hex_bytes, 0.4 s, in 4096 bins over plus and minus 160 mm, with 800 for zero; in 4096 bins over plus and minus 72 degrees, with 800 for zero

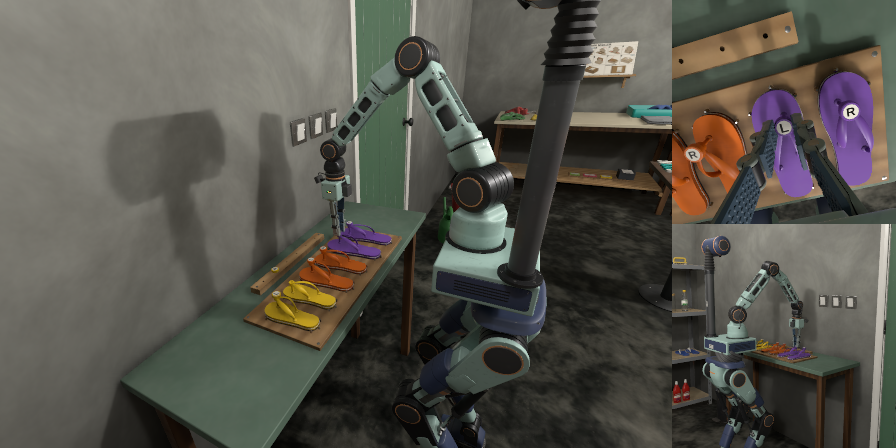R -20 538 1071, 1 100 0, 47 0 88, 21. Base. Camera 612, -2 44 90, 100 6 0

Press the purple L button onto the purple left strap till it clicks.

7FE8007C0800800800FFF800800800
